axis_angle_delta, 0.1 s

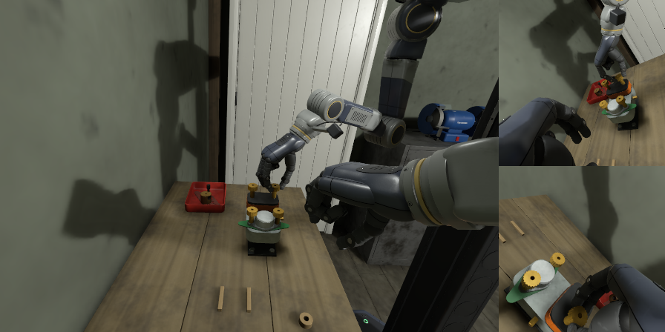R 426 -44 137, 0 0 -100, 98 22 0, 17, tips 15 30 124, 24 62 125, 6 63 125, -10 43 56, -22 42 51. L 396 245 227, 15 -27 -95, -47 82 -31, 32, tips 15 -23 124, 24 -70 126, 7 -70 125, -10 -40 66, -21 -39 60. Base. Camera 534 518 430, -6 -92 -39, -100 4 6

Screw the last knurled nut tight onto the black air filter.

right position: 0.0 0.2 -0.1; rotation: 0.00 0.00 -1.00 22.0; gripper: 0.3; thumb: 0.2 1.6 -0.5; index: -0.1 -0.6 -0.2; middle: 0.0 -0.9 -0.4; ring: 0.0 0.0 0.0; little: 0.1 -0.1 0.0
left gripper: 3.2; thumb: 0.0 0.0 0.0; index: 0.0 0.0 0.0; middle: 0.0 0.0 0.0; ring: 0.0 0.0 -0.1; little: 0.1 0.0 0.0
base: 0.0 0.0 0.0
